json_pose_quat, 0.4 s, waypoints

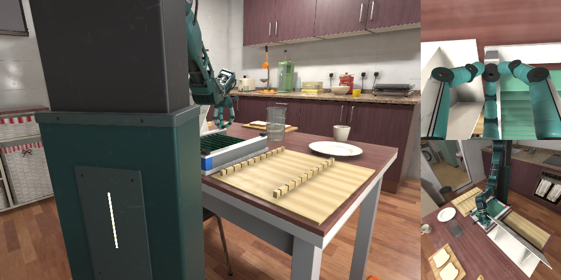R 672 2 89, 6 3 -100, -91 -41 -7, 23, tips 0 -20 152, 17 10 152, -17 10 154. Base. Camera -450 -238 322, 93 25 -26, 26 -97 -2
{"arm": {"position": [0.672, 0.002, 0.089], "rotation": [0.030, -0.840, 0.542, -0.017], "gripper": 0.023, "thumb": [0.000, -0.020, 0.152], "index": [0.017, 0.010, 0.152], "middle": [-0.017, 0.010, 0.154]}, "base": [0.000, 0.000, 0.000]}

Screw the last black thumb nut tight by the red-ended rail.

{"arm": {"position": [0.673, 0.003, 0.089], "rotation": [0.027, -0.899, 0.437, -0.018], "gripper": 0.031, "thumb": [0.000, -0.023, 0.152], "index": [0.020, 0.012, 0.152], "middle": [-0.020, 0.012, 0.154]}}
